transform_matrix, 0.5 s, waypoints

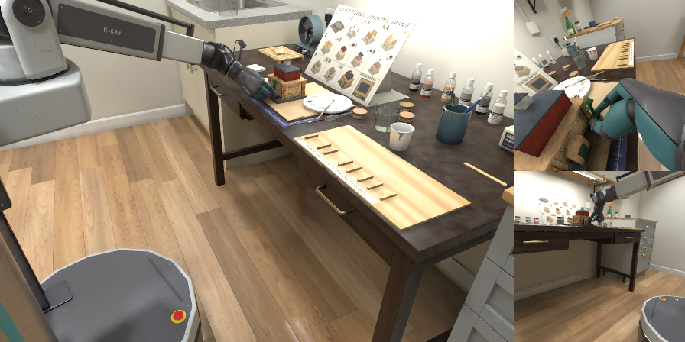R 746 5 811, 77 -17 -62, -27 -96 -6, 0, tips 15 35 122, 16 61 122, 7 34 79, -9 30 71, -18 31 64. Base. Camera -62 -901 1267, 53 66 -54, 77 -64 -2
matrix: 0.585 -0.266 0.766 0.746 -0.211 -0.962 -0.173 0.005 0.783 -0.061 -0.619 0.811; gripper: 0.000; thumb: 0.015 0.035 0.122; index: 0.016 0.061 0.122; middle: 0.007 0.034 0.079; ring: -0.009 0.030 0.071; little: -0.018 0.031 0.064
base: 0.000 0.000 0.000

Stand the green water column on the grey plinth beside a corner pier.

matrix: 0.585 -0.265 0.767 0.755 -0.210 -0.962 -0.173 0.003 0.784 -0.060 -0.618 0.809; thumb: 0.016 0.043 0.120; index: 0.017 0.053 0.120; middle: 0.007 0.032 0.072; ring: -0.008 0.029 0.065; little: -0.016 0.031 0.058
